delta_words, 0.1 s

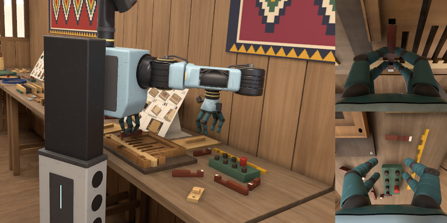R 199 377 1397, 0 100 0, 80 0 60, 54, tips 19 -35 131, 19 35 131, -19 34 131, -19 -35 131. L -146 434 1497, 0 100 -1, 59 -1 -81, 9, tips 19 13 129, 19 -12 130, -19 -13 130, -19 12 130. Base. Camera 1313, 1 22 98, 100 -6 0

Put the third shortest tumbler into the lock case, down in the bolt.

R right 0 close 1t500500500i500500500m500500500r500500500 L right 1 down 6 tipaway 5 ccw 1 tipleft 3 close 9t500476487i500538471m500539469r500462472 B500500500
